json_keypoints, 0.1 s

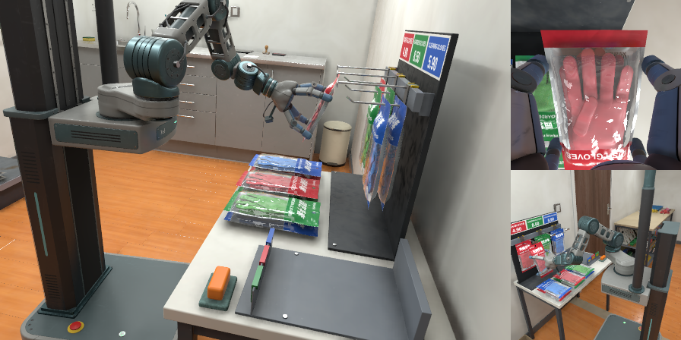R 619 181 227, 93 -11 -35, 33 67 66, 160, tips 0 -91 156, 90 0 156, 0 91 156, -90 0 156. Base. Camera 525 -979 489, -8 92 -38, 99 11 7
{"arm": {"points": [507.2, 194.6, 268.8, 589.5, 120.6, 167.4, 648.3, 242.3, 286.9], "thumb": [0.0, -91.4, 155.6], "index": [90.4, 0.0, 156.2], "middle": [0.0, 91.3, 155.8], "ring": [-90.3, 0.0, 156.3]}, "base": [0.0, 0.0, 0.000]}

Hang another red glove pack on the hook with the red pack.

{"arm": {"points": [522.4, 191.9, 270.4, 607.4, 123.2, 172.7, 661.4, 236.1, 285.6], "thumb": [0.0, -86.6, 157.2], "index": [84.1, -2.0, 158.2], "middle": [-2.0, 83.2, 158.5], "ring": [-81.0, -2.0, 158.8]}}
